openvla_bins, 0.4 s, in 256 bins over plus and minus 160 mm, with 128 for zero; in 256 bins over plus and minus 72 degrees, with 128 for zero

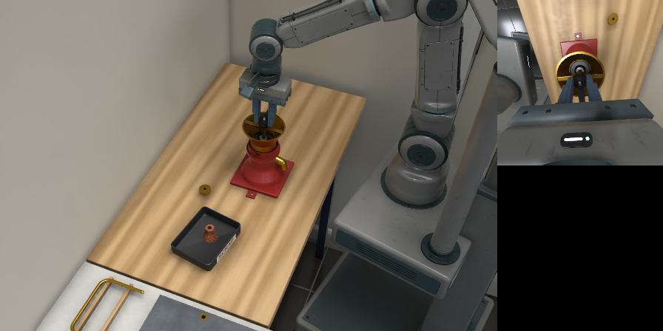R 37 -111 1475, -1 69 73, -93 -28 25, 24. Camera 1194, 0 -69 -73

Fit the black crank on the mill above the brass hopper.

128 132 132 128 128 128 1
